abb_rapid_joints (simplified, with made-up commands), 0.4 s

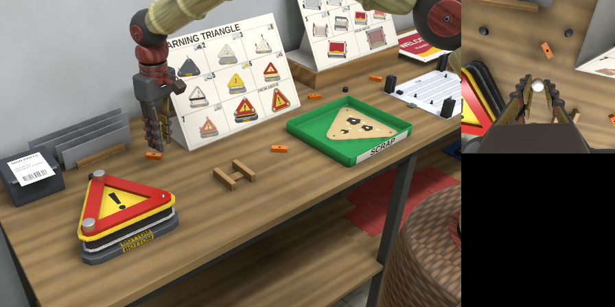R joints -18 46 20 56 0 57 3, 755 236 99, 0 0 -100, 26 -97 0, 24. Torso joints 231. Base. Camera -140 688 709, 67 -50 -55, -60 -80 -1
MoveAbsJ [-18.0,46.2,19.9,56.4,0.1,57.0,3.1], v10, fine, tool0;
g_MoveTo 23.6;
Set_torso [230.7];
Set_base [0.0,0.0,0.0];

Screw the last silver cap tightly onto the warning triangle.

MoveAbsJ [-20.2,40.8,21.1,61.0,0.0,57.0,-28.5], v150, fine, tool0;
g_MoveTo 17.9;
Set_base [0.1,0.1,0.0];
